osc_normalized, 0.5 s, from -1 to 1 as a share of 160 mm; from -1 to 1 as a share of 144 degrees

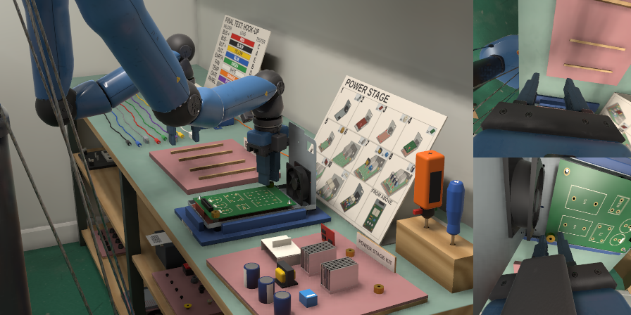R 517 67 69, 0 0 -100, -92 -39 0, 23. L 368 252 136, 0 0 -100, 100 0 0, 50. Base. Camera -138 -1462 704, 33 88 -33, 93 -36 -3

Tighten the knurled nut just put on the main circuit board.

[-0.001, -0.001, 0.003, 0.000, -0.001, 0.445, 0.52, 0.000, 0.000, 0.000, 0.000, 0.000, 0.000, -0.07, 0.000, 0.000, 0.000]
